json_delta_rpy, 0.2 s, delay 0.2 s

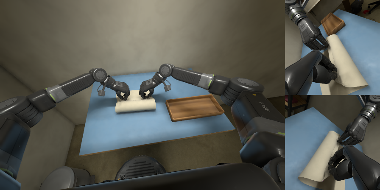R 480 -84 81, 0 0 -100, 3 100 0, 0, tips 16 42 122, 21 56 124, 4 56 124, -13 54 121, -28 55 109. L 485 58 80, -1 0 -100, -4 100 0, 0, tips 14 -39 125, 20 -52 126, 3 -50 126, -13 -48 122, -28 -50 110. Base. Head -7 50. Camera 73 -9 615, 62 -8 -78, -12 -99 0

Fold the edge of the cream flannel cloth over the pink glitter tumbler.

{"right": {"position": {"x": 11.7, "y": -0.3, "z": 11.7}, "rotation": {"roll": 0.5, "pitch": -0.3, "yaw": -1.5}, "grip": 0.31, "thumb": {"thumb_x": 0.2, "thumb_y": -1.0, "thumb_z": -0.2}, "index": {"index_x": 0.0, "index_y": 2.0, "index_z": -0.1}, "middle": {"middle_x": 0.0, "middle_y": 1.5, "middle_z": 0.2}, "ring": {"ring_x": 0.0, "ring_y": 6.0, "ring_z": -0.1}, "little": {"little_x": -0.5, "little_y": 2.9, "little_z": 0.1}}, "left": {"position": {"x": 13.4, "y": 3.5, "z": 7.0}, "grip": 0.32, "thumb": {"thumb_x": 0.4, "thumb_y": 2.5, "thumb_z": 0.4}, "index": {"index_x": -0.4, "index_y": -7.3, "index_z": 0.0}, "middle": {"middle_x": -0.3, "middle_y": -4.1, "middle_z": 0.4}, "ring": {"ring_x": -0.3, "ring_y": -3.7, "ring_z": -1.1}}}
